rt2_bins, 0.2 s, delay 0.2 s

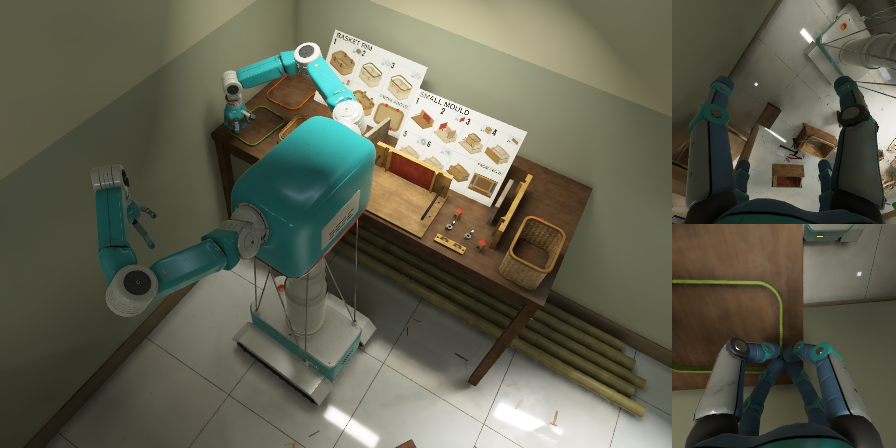R 523 -231 69, 0 0 -100, 72 70 0, 10, tips 0 -14 119, 8 0 118, 0 9 118, -8 0 118. L 285 419 294, 0 0 -100, 1 -100 0, 126, tips 0 73 123, 73 0 123, 0 -73 123, -73 0 123. Base. Camera -593 795 1461, 31 -51 -80, -81 -58 6

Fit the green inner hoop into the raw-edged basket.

0 128 128 128 128 128 128 199 128 128 128 128 128 128 128 128 128 128 128 128 128 128 128 128 128 128 0 128 128 128 128 128 128 128 128 128 128 128 128 128 128 128
